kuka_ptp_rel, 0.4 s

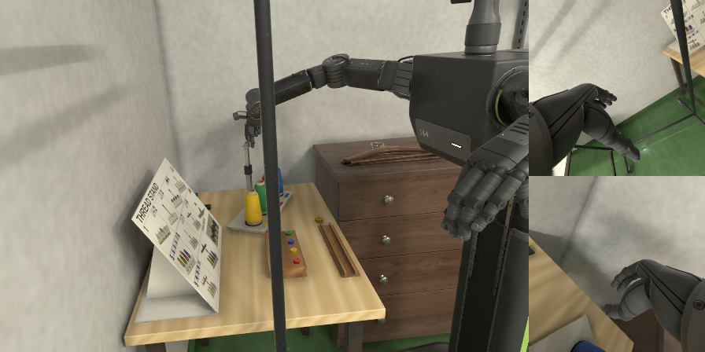R joints 107 76 -126 74 61 -72 96, 457 -652 210, 0 0 -100, 2 -100 0, 30, tips 12 18 105, 20 60 105, 5 60 105, -8 34 55, -18 33 50. L joints 52 118 -40 126 100 -56 20, 368 421 398, 0 0 -100, -100 0 0, 81, tips 13 10 103, 18 -89 104, 3 -90 105, -11 -90 102, -24 -88 86. Torso joints 760. Base. Camera 685 744 605, -18 -92 -35, -98 21 -6

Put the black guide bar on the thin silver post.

R: PTP_REL {A1 0.20, A2 0.20, A3 0.03, A4 0.40, A5 -0.21, A6 -0.25, A7 0.12}
R: GRIP(29.9)
L: PTP_REL {A1 0.19, A2 0.18, A3 -0.30, A4 -0.04, A5 0.17, A6 0.15, A7 -0.28}
SET_base({forward 34.5, left -65.9, turn_left 12.93})
